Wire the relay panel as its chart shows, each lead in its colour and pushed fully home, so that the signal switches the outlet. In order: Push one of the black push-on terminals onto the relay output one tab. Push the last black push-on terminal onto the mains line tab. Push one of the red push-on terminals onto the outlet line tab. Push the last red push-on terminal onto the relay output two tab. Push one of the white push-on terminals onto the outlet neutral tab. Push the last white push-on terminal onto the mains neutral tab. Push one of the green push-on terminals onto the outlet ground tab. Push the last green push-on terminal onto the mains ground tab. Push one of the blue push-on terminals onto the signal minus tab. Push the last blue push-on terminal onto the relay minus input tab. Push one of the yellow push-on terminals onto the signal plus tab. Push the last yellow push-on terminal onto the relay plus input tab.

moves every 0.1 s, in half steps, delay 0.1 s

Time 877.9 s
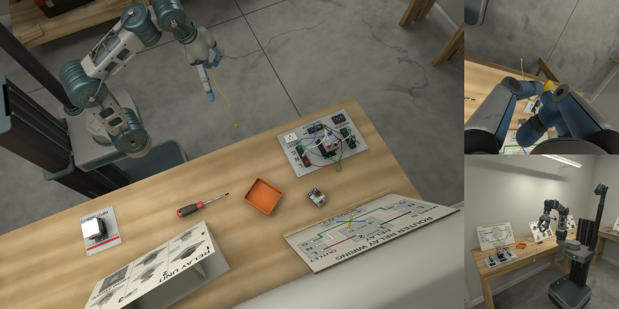C568 R468701410526595514596473503001t500491657i476500599m500510655r373500635e391662367

B502500499
B503500500
B504500500
B504500500
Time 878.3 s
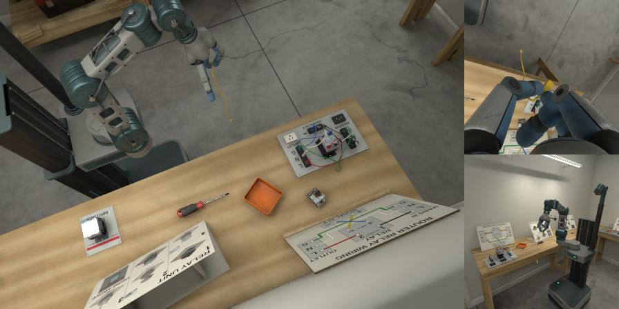C568 R469700410527595514596473502001t500491657i476500599m500510655r373500635e391662367

B505500500
B507500500
B508500500
B508500500
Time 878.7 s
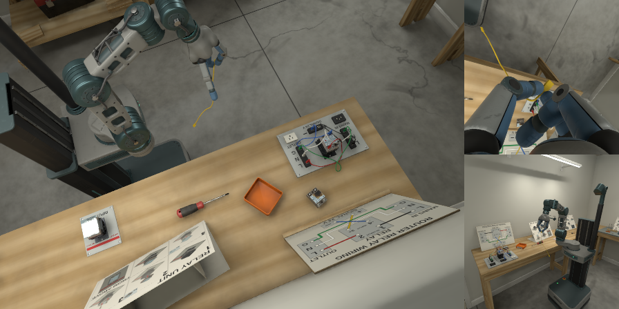C568 R471700410527595514596473502001t500491657i476500599m500510655r373500635e394662368

B509500500
B509500500
B510500501
B510500501
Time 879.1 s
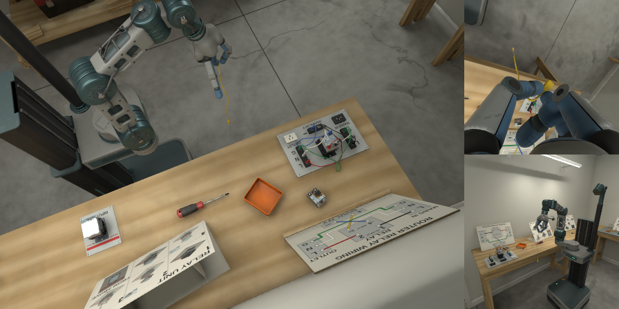C568 R475700412527595514596473502001t500491657i476500599m500510655r373500635e397662369

B510500500
B510500500
B511500500
B511500500
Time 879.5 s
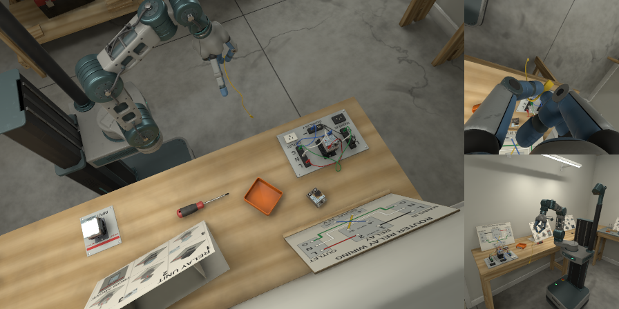C568 R479700414527595514596473503001t500491657i476500599m500510655r373500635e401662371

B510500500
B510500500
B510500500
B509500500
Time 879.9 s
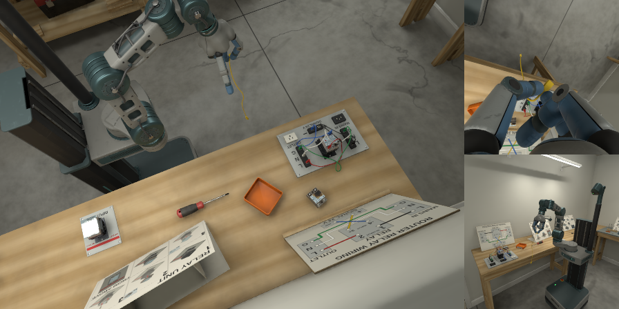C568 R483700415527595514596473503001t500491657i476500599m500510655r373500635e406662373

B508500500
B508500500
B508500500
B507500500
